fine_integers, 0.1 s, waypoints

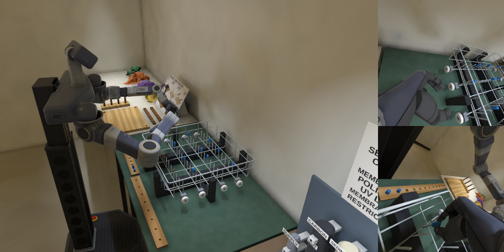R 403 -5 152, 11 18 -98, -65 76 7, 0, tips 15 36 124, 16 57 125, 7 45 63, -11 42 56, -22 42 51. L 537 251 171, -16 -87 -47, -90 -6 43, 46, tips 14 -16 124, 23 -77 125, 6 -78 125, -10 -40 66, -22 -39 59. Base. Camera 264 -1349 986, 21 85 -48, 97 -23 0
40257,-450,15191,-10200,27870,1989,18,1525,3555,12430,1610,5672,12539,662,4474,6315,-1055,4232,5581,-2210,4189,5063,53689,25131,17139,17041,-12301,5385,4620,1445,-1599,12414,2341,-7682,12509,590,-7756,12519,-1002,-4041,6561,-2177,-3943,5912,0,0,0

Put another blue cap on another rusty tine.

40257,-450,15391,-10200,27868,1986,0,1519,3448,12434,1608,5783,12545,659,4477,6308,-984,4186,5633,-2141,4106,5117,53702,25039,17114,16997,-12240,5391,4708,1447,-1565,12414,2337,-7688,12506,593,-7763,12515,-1004,-4045,6577,-2156,-3943,5914,0,-20,-7
